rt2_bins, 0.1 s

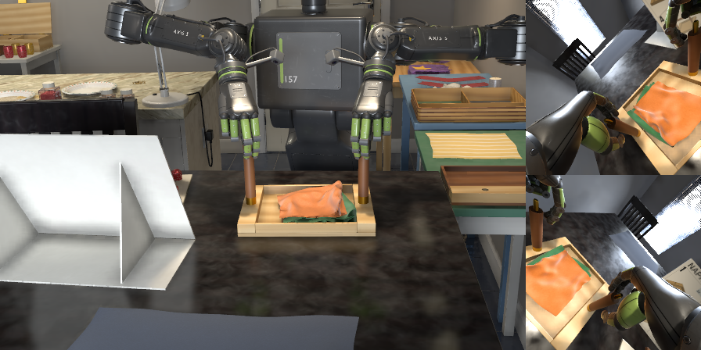R 473 -52 1061, 0 0 -100, 90 44 1, 38, tips 15 20 125, 23 73 125, 6 73 125, -10 40 66, -21 39 60. L 432 182 1058, 1 0 -100, -100 7 -1, 36, tips 15 -21 125, 24 -72 125, 6 -72 126, -10 -40 66, -21 -39 60. Base. Camera 1694 336 1482, -90 -26 -35, -27 96 -4

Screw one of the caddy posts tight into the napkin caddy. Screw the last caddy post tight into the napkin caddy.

0 128 128 128 128 128 128 153 128 128 128 128 128 128 128 128 128 128 128 128 128 128 128 128 128 128 128 128 128 160 128 128 128 128 128 128 128 128 128 128 128 128 128 128 128 128 128 128
